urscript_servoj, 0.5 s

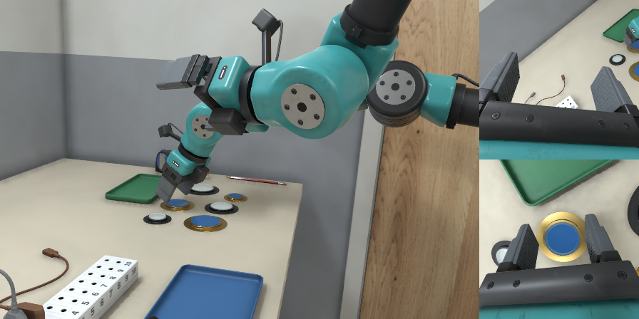R joints -9 81 30 152 -46 16, 903 10 36, 47 3 -88, 6 -100 0, 61. L joints -3 25 128 1 -54 124, 649 264 279, 99 -10 -13, -16 -80 -58, 94. Camera 283 725 333, 52 -82 -23, -84 -54 6
servoj([-0.1600, 1.4191, 0.5255, 2.6455, -0.8009, 0.2869]) # right
rq_move(89) # right
servoj([-0.0609, 0.4378, 2.2290, 0.0134, -0.9391, 2.1632]) # left
rq_move(0) # left

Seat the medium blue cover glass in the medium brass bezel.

servoj([-0.1975, 1.2190, 0.7345, 2.6260, -0.8095, 0.3350]) # right
rq_move(0) # right
